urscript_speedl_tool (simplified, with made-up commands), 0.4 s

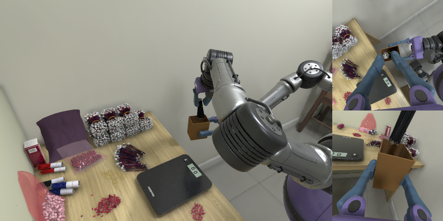R 155 588 685, -97 17 -17, -18 0 98, 51. L 142 446 678, -8 92 38, 98 0 20, 19. Camera 649, 1 59 81, 100 -2 0

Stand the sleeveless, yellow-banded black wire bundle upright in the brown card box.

right: speedl(in_tool([0.000, 0.000, 0.000, 0.00, 0.00, 0.00]), a=5)
right: rq_move(130)
left: speedl(in_tool([-0.048, 0.000, 0.115, 0.00, 0.00, 0.00]), a=5)
left: rq_move(255)
